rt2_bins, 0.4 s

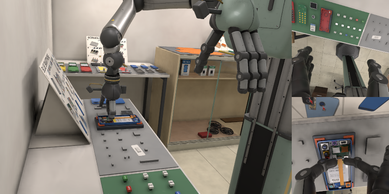R 461 -316 895, -1 -5 -100, -15 -99 5, 11, tips 0 -15 129, 23 101 131, 0 14 131, -23 100 132. L 408 197 1191, 0 0 -100, 0 -100 0, 126, tips 0 76 145, 23 -74 147, 0 -74 147, -23 -74 147. Base. Camera 769 556 1282, -45 -84 -30, -89 44 9

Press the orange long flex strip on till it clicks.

0 116 130 128 128 128 128 255 128 132 128 128 129 127 128 123 128 128 128 127 128 128 128 128 128 128 0 128 128 128 128 128 128 128 128 128 128 128 128 128 128 128
